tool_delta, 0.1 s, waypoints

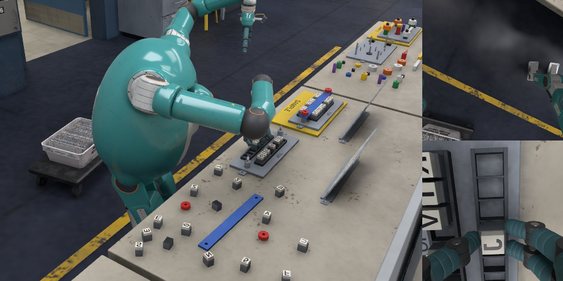R 206 906 1541, 0 100 0, -86 0 52, 21, tips 0 -19 145, 12 19 146, -12 19 147. L 183 706 2051, 1 100 0, -11 0 -99, 126, tips 0 75 145, 12 -74 147, -12 -74 147. Base. Camera 954, 2 51 86, 100 -4 0

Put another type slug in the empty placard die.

R500500506499499500485t500509497i500494498m500492497 L500500500 B500500500
